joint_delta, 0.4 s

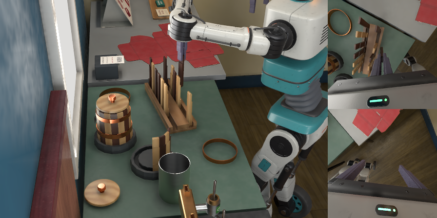R joints -17 130 24 114 -54 77 -145, 381 -318 321, 0 0 -100, 0 -100 0, 128. L joints 101 38 -100 97 98 -86 47, 481 171 214, 1 0 -100, -19 -98 0, 7. Torso joints 380. Base. Camera -516 1555 1130, 51 -64 -57, -78 -62 0

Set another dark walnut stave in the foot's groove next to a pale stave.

R499500500499500500500500 L571632485681535478843493 B500500500
